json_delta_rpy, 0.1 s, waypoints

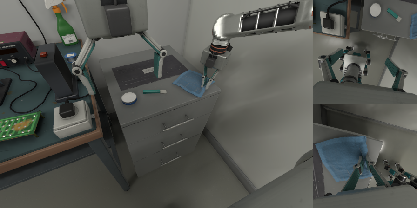R 634 -465 779, 0 0 -100, -89 -46 0, 9. L 491 -65 1017, 0 0 -100, 0 -100 0, 144. Camera 224 -30 1225, 63 -26 -73, -38 -93 0

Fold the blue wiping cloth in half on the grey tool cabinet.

{"right": {"position": {"x": 6.7, "y": 3.5, "z": -3.8}, "rotation": {"roll": -0.2, "pitch": 0.5, "yaw": -0.6}, "grip": 0.02}, "left": {"position": {"x": 0.2, "y": -0.2, "z": 0.2}}}
